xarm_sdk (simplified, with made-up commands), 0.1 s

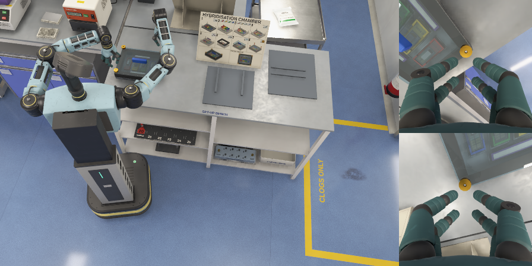R 577 -409 127, 0 0 -100, 56 83 0, 22, tips 19 -19 131, 19 20 131, -19 19 131, -19 -19 131. L 460 -103 128, 0 0 -100, -60 80 0, 22, tips 18 19 131, 19 -19 131, -19 -19 131, -19 19 131. Base. Camera -905 -412 1660, 48 -8 -88, -12 -99 3
right.set_servo_cartesian([577.1, -409.2, 127.3, -179.9, -0.3, 145.7])
right.set_gripper_position(170)
right.move_thumb(18.9, -19.0, 131.0)
right.move_index(18.6, 19.6, 131.1)
right.move_middle(-18.6, 18.7, 130.9)
right.move_ring(-18.6, -18.7, 131.1)
left.set_servo_cartesian([460.0, -103.1, 127.9, -180.0, 0.2, -142.9])
left.set_gripper_position(167)
left.move_thumb(18.4, 19.0, 130.9)
left.move_index(18.6, -19.2, 131.2)
left.move_middle(-18.6, -18.8, 131.1)
left.move_ring(-18.6, 18.7, 131.1)
base.move(0.0, 0.0, 0.0)

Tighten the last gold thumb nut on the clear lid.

right.set_servo_cartesian([576.9, -409.6, 126.8, -179.9, -0.2, 145.7])
right.set_gripper_position(167)
right.move_thumb(19.0, -18.9, 131.1)
right.move_index(18.6, 20.1, 131.3)
right.move_middle(-18.6, 19.1, 130.9)
right.move_ring(-18.6, -19.0, 131.0)
left.set_servo_cartesian([459.4, -103.0, 127.4, -180.0, 0.2, -142.9])
left.set_gripper_position(166)
left.move_thumb(18.7, 19.6, 130.9)
left.move_index(18.6, -19.6, 130.6)
left.move_middle(-18.6, -19.2, 130.9)
left.move_ring(-18.6, 19.0, 130.9)
base.move(0.0, -0.1, 0.0)
